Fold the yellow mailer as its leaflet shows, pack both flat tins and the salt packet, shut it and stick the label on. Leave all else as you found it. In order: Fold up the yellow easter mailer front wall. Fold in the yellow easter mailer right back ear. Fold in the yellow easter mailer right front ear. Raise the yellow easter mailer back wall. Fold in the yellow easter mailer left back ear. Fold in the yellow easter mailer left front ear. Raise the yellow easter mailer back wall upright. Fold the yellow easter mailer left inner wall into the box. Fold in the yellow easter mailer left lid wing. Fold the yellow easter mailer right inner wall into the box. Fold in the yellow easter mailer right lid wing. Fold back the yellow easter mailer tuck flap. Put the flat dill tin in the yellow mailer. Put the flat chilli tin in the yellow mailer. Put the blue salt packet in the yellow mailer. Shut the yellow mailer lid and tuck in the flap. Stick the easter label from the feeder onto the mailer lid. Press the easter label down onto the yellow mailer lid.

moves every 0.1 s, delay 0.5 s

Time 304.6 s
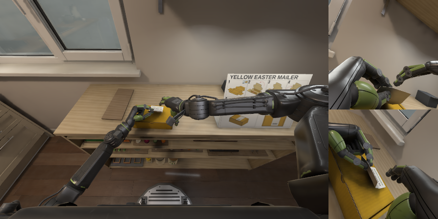C549 R504614336487597518445477580096t515479618i521615619m503616619r488616616l472613596e598556298 L483614341593518532518555418000t515458624i524448625m507449625r490457556l478458551e409625239 E500549

R501513500
R501509500 L501499499
R501507500
R500507500
R501508500
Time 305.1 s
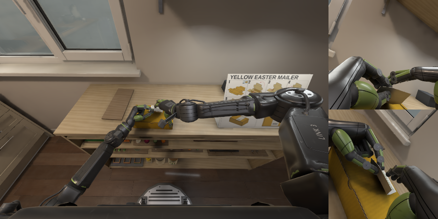C549 R497622338487597518444478580096t515479618i521615619m503616619r488616616l472613596e592562301 L483615341593518532518555418000t515458624i524448625m507449625r490457556l478458551e410625239 E500549

R501507499
R501506499500500499500m501499501
Rm501498502
Rm501497503
Rm500496503
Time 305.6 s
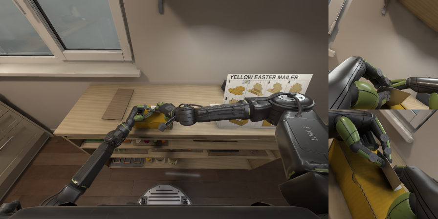C549 R497628339487597519445477580096t515479618i521615618m503617619r488616616l472613596e592566301 L483615342593518532518555418000t515458624i524448625m507449625r490457556l478458551e410626239 E500549

Ri500498501 Lt500488495i498506497m499507496
R501506499m500495502 Lt500496499i499502499m499502499
R501508499m500494502 Lt500501500i500499500m500499500
Lt500503500i500497500m500497500
Rm500494503 L500498498t500505500i501495500m501495500
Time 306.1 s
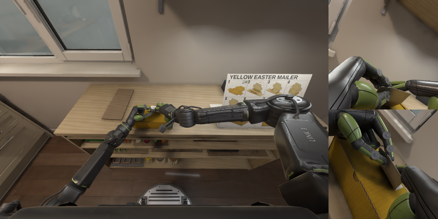C549 R497628340486597521445475579096t515479618i521616618m504619619r488616616l472613596e592567301 L482615342593518533518555418000t515458623i524448625m507449625r490457556l478458551e410626240 E500549

Rm500493503 Lt501511500i500490500m500488499r500501502l500501504
Rm500492504 Lt502512501m499491500r500502506l500501503
L500499498t503511500r500501504l501502506
R501506498496500498500 L500498497t504509501i500498501r500501503l500500503
Ri500499501m500491504 Lr500500502l500500503
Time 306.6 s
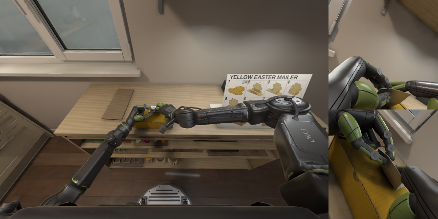C549 R497629340486597522445474579096t515479618i521616618m504618618r488616616l472613596e592568301 L483615342593518532518555418001t513461624i524446625m507446625r490457556l478458551e410626240 E500549

L500497496t506504500l500500502
L500498496t506501500r500500502
Rm500489503 L500497496t506500500r500500502
L500497496t506499501r500500502l501500501
Ri500499500m500488503 L499499498t499495500r500500502
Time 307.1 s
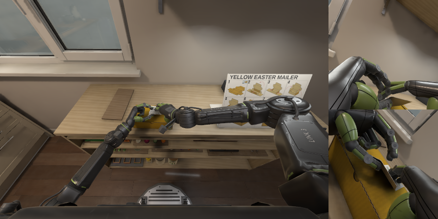C549 R497629339486597522444474579096t515479618i521615619m504619619r488616616l472613596e592568301 L483614341593518533518555419023t513475624i524437626m506437625r490459561l478460556e410626239 E500549

L500499499t497494500
Rm500488504 Ll500501501
Rm500487504 Lr500501501
Ri501500500
hold
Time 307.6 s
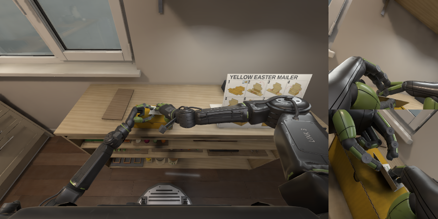C549 R497629340486597522444474579096t515479618i521615619m504618619r488616616l472613596e592567301 L483614340593518532518555418022t518474624i524437626m506437625r490459564l479460559e409625238 E500549

Rm500486504
L500499494
Rm500485504 L499498485
Ri500500499 L494495480
Rm500485504 L486491480
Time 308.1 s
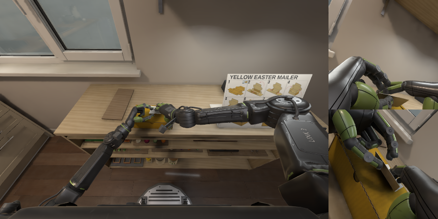C549 R497629340486597522444474579096t515479618i521615619m504618619r488616616l472613596e592567301 L483614340593518532518555418018t515470624i524437626m506437625r490460566l478461560e409625238 E500549

R502507495i499501500m500484504 L474486484
R501507490 L461482490
R501507485 L454480499500501500500
R501507483i500499500m501483504 L453481509e480486500
R501506482495500498500m502483504 L453482515e484488506
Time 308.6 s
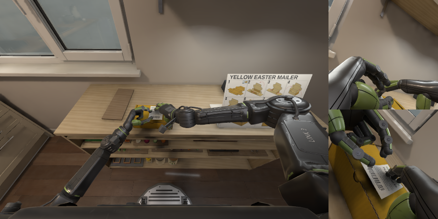C549 R497629340486597522444474579096t515479618i522615618m504618619r488616616l472613596e592567301 L479612333593518533518555418018t515470624i524437626m506437625r490460566l478461560e406624231 E500549

R501505482492500496500m502483504 L452481517e487490509
R501503482491500494500m503482504e492486507 L452481517e490491511
R501503481490499493500 L453482517
R500503481489499494500 L463486513
R500503482489499494500 L483492505
